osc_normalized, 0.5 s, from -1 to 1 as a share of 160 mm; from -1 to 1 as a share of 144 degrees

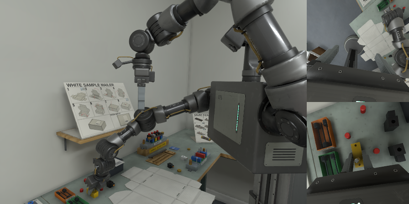R 693 -248 26, 37 -35 -86, -69 -73 0, 25. L 458 9 522, 0 0 -100, 0 -100 0, 110. Camera 467 640 605, -8 -99 -12, -100 8 3

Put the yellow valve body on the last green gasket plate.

[-0.176, 0.149, 0.427, 0.002, 0.000, -0.001, 0.65, 0.000, 0.000, 0.000, 0.000, 0.000, 0.000, -1.00]
